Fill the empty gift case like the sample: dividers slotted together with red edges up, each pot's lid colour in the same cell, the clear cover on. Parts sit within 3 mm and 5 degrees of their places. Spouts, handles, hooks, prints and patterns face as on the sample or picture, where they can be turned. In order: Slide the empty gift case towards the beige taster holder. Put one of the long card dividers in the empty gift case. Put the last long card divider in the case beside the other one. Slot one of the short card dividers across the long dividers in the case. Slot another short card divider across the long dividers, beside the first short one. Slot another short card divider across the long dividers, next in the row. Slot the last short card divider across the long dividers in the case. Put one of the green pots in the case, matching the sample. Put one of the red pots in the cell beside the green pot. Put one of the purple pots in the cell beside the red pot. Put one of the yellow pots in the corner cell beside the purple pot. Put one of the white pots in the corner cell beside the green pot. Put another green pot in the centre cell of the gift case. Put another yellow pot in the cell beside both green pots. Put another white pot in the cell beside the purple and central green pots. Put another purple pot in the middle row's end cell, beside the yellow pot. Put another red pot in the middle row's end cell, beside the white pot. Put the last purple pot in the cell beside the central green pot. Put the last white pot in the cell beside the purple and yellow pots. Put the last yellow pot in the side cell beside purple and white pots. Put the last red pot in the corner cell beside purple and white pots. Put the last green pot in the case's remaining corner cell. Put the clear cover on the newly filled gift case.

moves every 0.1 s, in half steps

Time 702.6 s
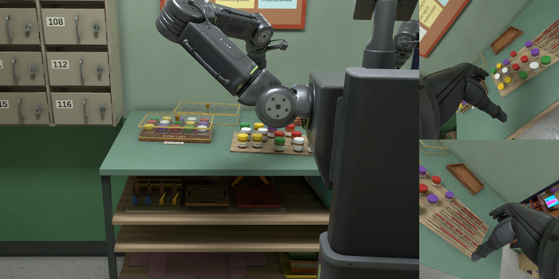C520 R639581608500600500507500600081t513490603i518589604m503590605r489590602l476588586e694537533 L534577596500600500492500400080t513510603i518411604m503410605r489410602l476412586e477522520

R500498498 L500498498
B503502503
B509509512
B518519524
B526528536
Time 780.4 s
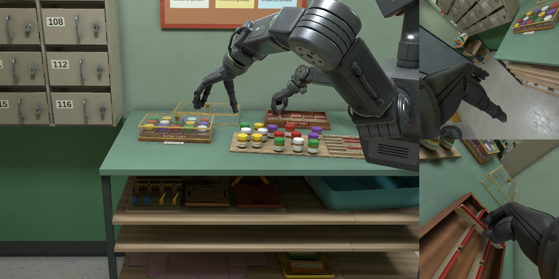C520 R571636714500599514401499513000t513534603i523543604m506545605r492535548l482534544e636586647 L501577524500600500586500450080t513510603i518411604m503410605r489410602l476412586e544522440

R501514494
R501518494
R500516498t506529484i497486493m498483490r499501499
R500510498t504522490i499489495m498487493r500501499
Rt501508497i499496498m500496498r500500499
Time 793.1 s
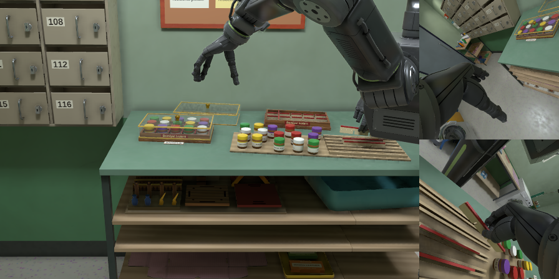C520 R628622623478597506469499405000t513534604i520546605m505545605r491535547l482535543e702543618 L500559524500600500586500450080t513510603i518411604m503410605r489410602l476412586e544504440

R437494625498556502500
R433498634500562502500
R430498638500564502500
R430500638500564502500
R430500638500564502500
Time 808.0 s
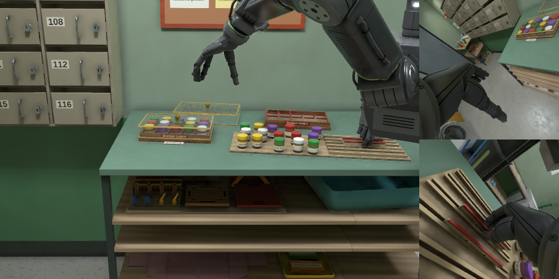C520 R636638628478597503487500401005t512531605i520549605m505548605r492533555l482533550e693543628 L500559524500600500586500450080t513510603i518411604m503410605r489410602l476412586e544503440

Rt500505500i500496500m500495500
Rt500503500i500496500m500495500
Rt500500499i500495500m500499499
R500500498t501505499i499499500m500498499
Rt501511497i499498499m500496498r500500499
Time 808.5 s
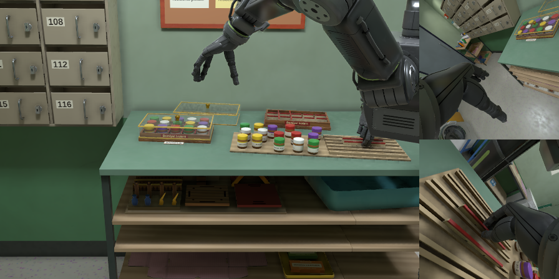C520 R636638628478597503487500401001t512532605i520545606m505546606r492533555l482533550e693543628 L500559524500600500586500450080t513510603i518411604m503410605r489410602l476412586e544503440

Rt501515495i498497498m499494497r500500497l500500498
Rt501516494i499495497m499493496l501500498
hold
Rt502514495r500500498l501501498
Ri498493498r500500498
hold
Rr500500498l500500498
R500496498
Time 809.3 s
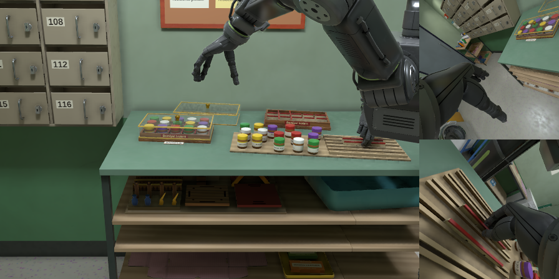C520 R636638628478597503487500401000t512533605i520546605m505545606r492534551l482534546e693543628 L501559524500600500586500450080t513510603i518411604m503410605r489410602l476412586e544503440

R500484498
R500468498r500501498l500500498
R500446498
R500432502500502500500
R491430517500512500500
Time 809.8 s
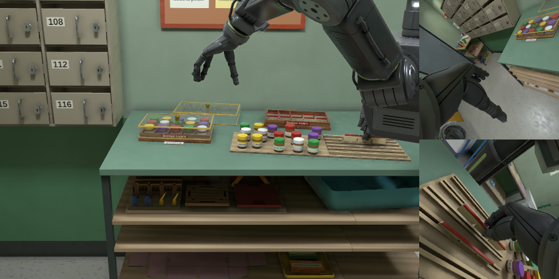C520 R636631628478597503487500401000t512534605i519545605m505545606r492534548l482534543e696540625 L500559524500600500586500450080t513510603i518411604m503410605r489410602l476412586e544503440

R481442539500524500500t501514495i499495498m500493497r500501499l500501499
R465460571500540500500
R454476597498554502500
R441490622498566502500
R435496635497574504500
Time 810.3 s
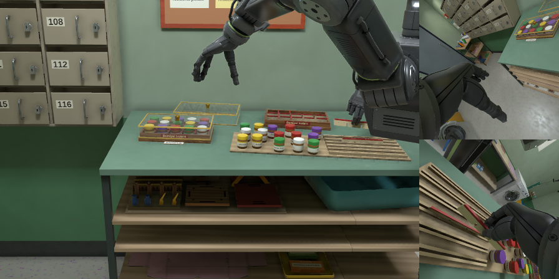C520 R628622644479598508458499409000t512534605i520546605m506546606r492535547l482535543e695541626 L500559524500600500586500450080t513510603i518411604m503410605r489410602l476412586e544503440

R432498642497580504500
R431498644499582504500
R429498644500582502500
R429498644502582502500
R429498646502582502500
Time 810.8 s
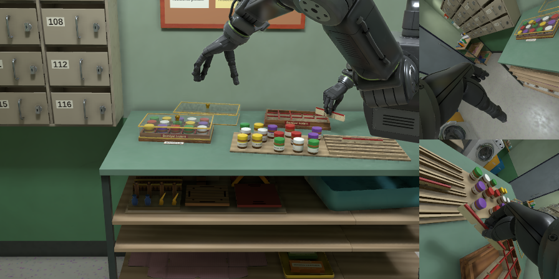C520 R613622675486598516414496448000t512534605i520546605m506546606r492535547l482535543e684548636 L501559524500600500586500450080t513510603i518411604m503410605r489410602l476412586e544503440

R429500644501582504500
R432502638501580504500
R436508629503574505500
R449524605504560503500
R462538576504544503500
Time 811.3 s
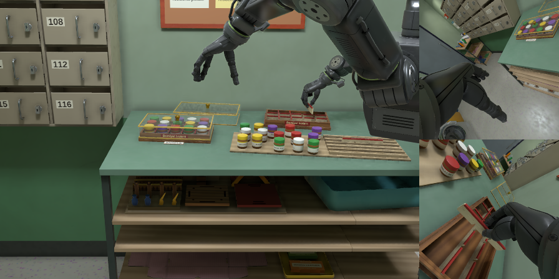C520 R599624704495598521400494501000t512534605i520546605m506546606r492535547l482535543e668556644 L500559524500600500586500450080t513510603i518411604m503410605r489410602l476412586e544503440

R478538545504526501500
R490528521
R499516504
R500506498
R500500498502502500500
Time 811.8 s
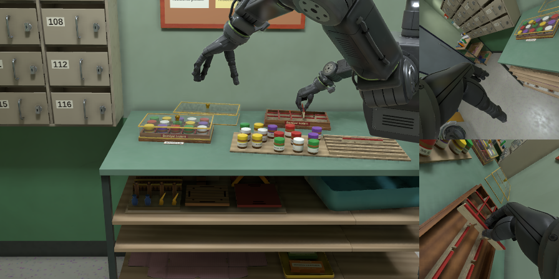C520 R596630710497597523401494513000t512534605i520546605m506546606r492535547l482535543e662560645 L501559524500600500586500450080t513510603i518411604m503410605r489410602l476412586e544503440

hold
R500498498
hold
R501500496
R501504496502496500500
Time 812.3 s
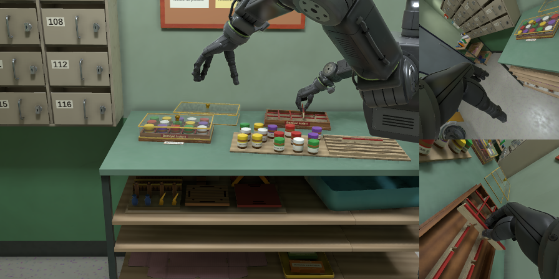C520 R596630710497597523401494513000t512534605i520546605m506546606r492535547l482535543e662560645 L500559524500600500586500450080t513510603i518411604m503410605r489410602l476412586e544503440

R501510494504496503500
R501512496504496503500
R501514496
R501514496
R503512496
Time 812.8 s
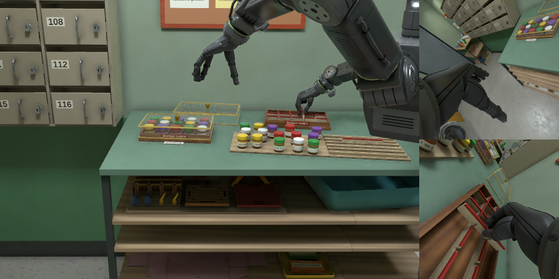C520 R596633710495597525401492511000t512534605i520546605m506546606r492535547l482535543e662561645 L500559524500600500586500450080t513510603i518411604m503410605r489410602l476412586e544503440

R502508498
R500504498
hold
hold
hold
R500502498t501516494i499493497m499490495r499501500
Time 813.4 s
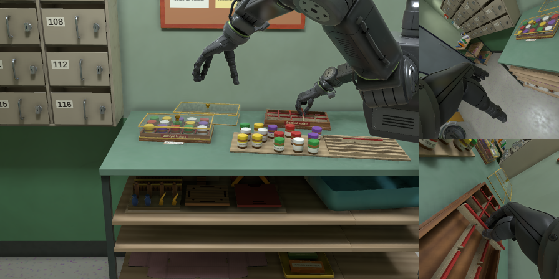C520 R596634710495597525401492511000t512534605i520546605m506546606r492535547l482535543e662562645 L500559524500600500586500450080t513510603i518411604m503410605r489410602l476412586e544503440

R502504498502498502500t503526487i498488494m498486492l500500501
R502506498t504533482i497485493m498482490
R502508498t504533481m497482489
R500510498
R500512498i497485493m499483490r500500499l500500499
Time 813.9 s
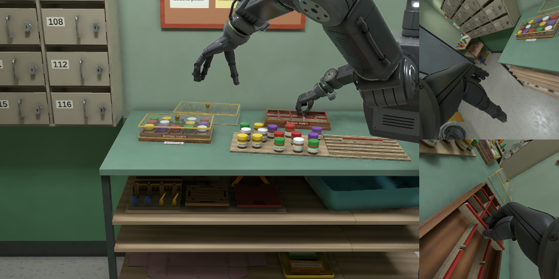C520 R596636710494597525401491510000t512535605i519545605m505545606r491536548l481535543e661563645 L501559524500600500586500450080t513510603i518411604m503410605r489410602l476412586e544503440

R500516498
R500518498
R500516500t505532482i498484492
R500510500t504525488i499487494m499487493
Rt501509497i500496498m500495498
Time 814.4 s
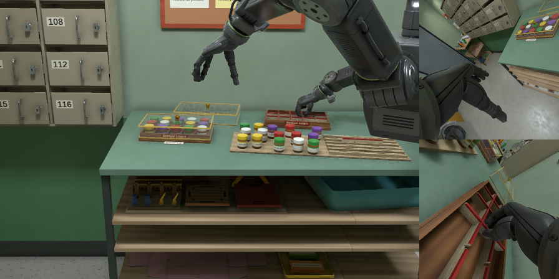C520 R596639710494596526401491510000t512535605i519545605m507545606r491536547l481535542e660565645 L500559524500600500586500450080t513510603i518411604m503410605r489410602l476412586e544503440

R500504498t499500500i499501500m499500500
Rt499499500i499502500m498502500
R502502498t500499500i499502500m499502500
Rt500498500i499502500m499503500
Rt501494499i499506500m499506499r500500501l500500501
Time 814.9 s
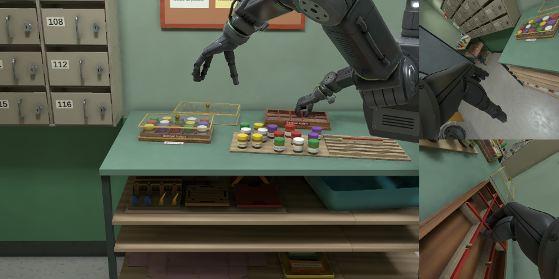C520 R596639710494597525401491510004t511531605i518548605m505548606r491536547l481535542e660565645 L500559524500600500586500450080t513510603i518411604m503410605r489410602l476412586e544503440

Rt501493499i501506500m500505499l500499503
Rt501495499i502504500r500498505l501499505
Rt501498500i502500500r500499503l501499503
Ri501499500r500499506
Rl501499503
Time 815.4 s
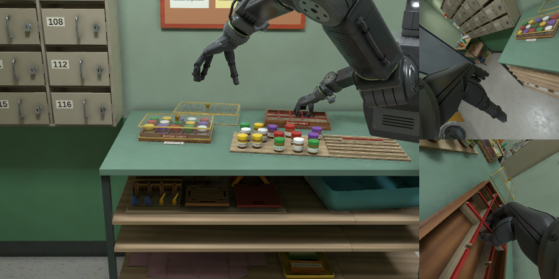C520 R596639710494597525401491510014t512526604i520552605m505553605r491534552l482534547e660565645 L500559524500600500586500450080t513510603i518411604m503410605r489410602l476412586e544503440

Rr500499504
Rr500500502
Rl500500501
Rl500500501
R500496498
R500484498
R503470494500498500500
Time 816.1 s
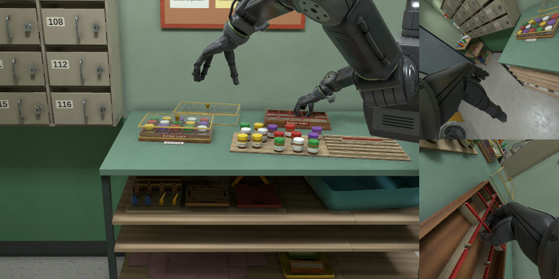C520 R596638710494597525401491510014t513526604i520552605m505553605r491534555l482533550e660564645 L500559524500600500586500450080t513510603i518411604m503410605r489410602l476412586e544503440

R512454476500488500500
R527448454500474500500i500501500
R544458423500454498500
R559472399499438496500
R569486378499426494500
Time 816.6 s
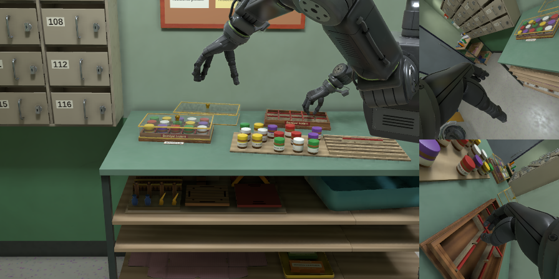C520 R604630697489597523402493482014t513526604i520553605m505553605r491534555l482533550e671556643 L501559524500600500586500450080t513510603i518411604m503410605r489410602l476412586e544503440

R575494365499418494500e562456473
R579498358499412496500e558460470
R581498356499410496500e550462468
R583498356499410496500e546464468
R583500356499412494500
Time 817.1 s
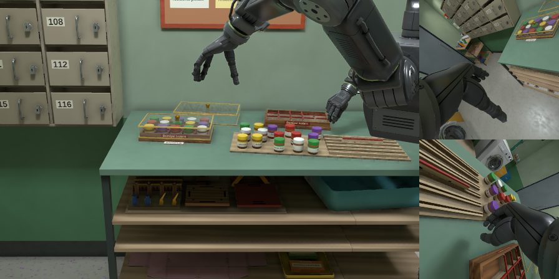C520 R621630667481597515432498427014t513526604i520553605m505553605r491534555l482533550e684547636 L501559524500600500586500450080t513510603i518411604m503410605r489410602l476412586e544504440

R581500356501412494500
R578500362501414494500
R569502378501424496500
R557504400500438498500
R539506432498458498500
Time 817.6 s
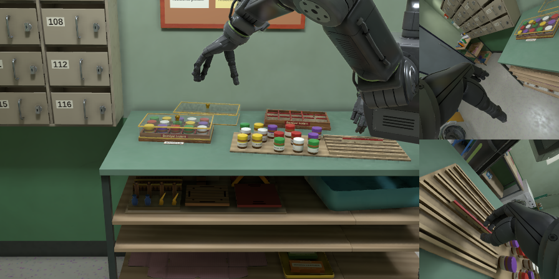C520 R635630641478597506481501402014t513526604i520553605m505553605r491534555l482533550e691539629 L500559524500600500586500450080t513510603i518411604m503410605r489410602l476412586e544504440

R524508460498476500500
R511506482498488500500
hold
hold
hold
R499506494
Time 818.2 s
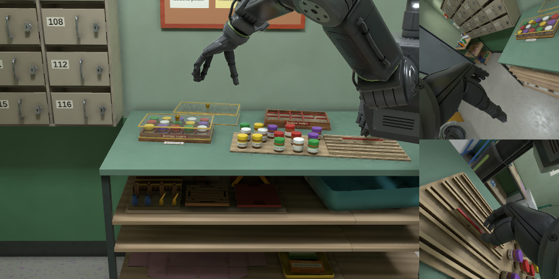C520 R637631638478598503488500401014t513526604i520553605m505553605r491534555l482533550e691539629 L500559524500600500586500450080t513510603i518411604m503410605r489410602l476412586e544504440

R498516489
R498528489
R499534492
R501530496
R502520498
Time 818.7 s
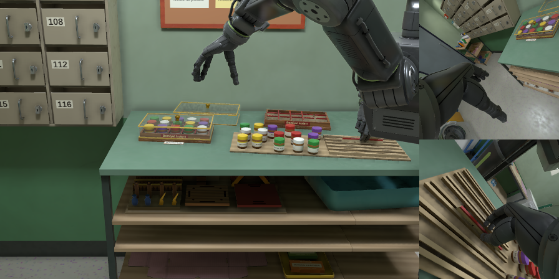C520 R637637636478598503489500401014t513526604i520553605m505553605r491534555l482533550e689541631 L500559524500600500586500450080t513510603i518411604m503410605r489410602l476412586e544504440

R502510498
hold
hold
Rt500503500i500498500m500497500
Rt500505500i500496500m500495500
hold
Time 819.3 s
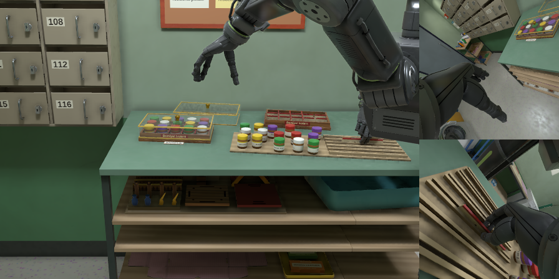C520 R637638636478598503488500401010t513528604i520551605m505550605r491534555l482533550e689542632 L500559524500600500586500450080t513510603i518411604m503410605r489410602l476412586e544504440

Rt500505500i500496500m500495500
Rt500504500i500496500m500495500
Rt500504500i500496500m500495500
Rt500499500i500495500m500499500
Ri500495500
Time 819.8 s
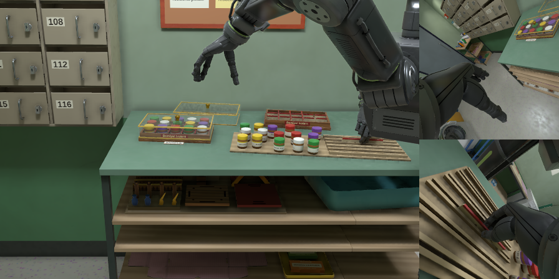C520 R637638636478598503488500401002t513531605i520546605m505545606r491534555l482533550e689542631 L500559524500600500586500450080t513510603i518411604m503410605r489410602l476412586e544504440

Rt500505498i500499499m500497498
Rt501512497i499498499m500495498r500500499l500500499
Rt501516495i499497498m500493497r500500497l501500498
Ri499495498
R500496498t501513495i499494497l501501498
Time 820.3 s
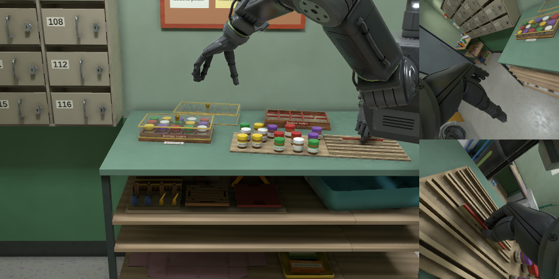C520 R637638636478598503488500401000t513533605i520546606m506545606r491534553l482533548e689542632 L500559524500600500586500450080t513510603i518411604m503410605r489410602l476412586e544504440

R500484498r500500498l501500498
R500470500m499493496r500500498
R496452509500508500500m499492496r500500498l500500498
R489444525500518500500
R481450551498534502500i499495498r500500498l500500498
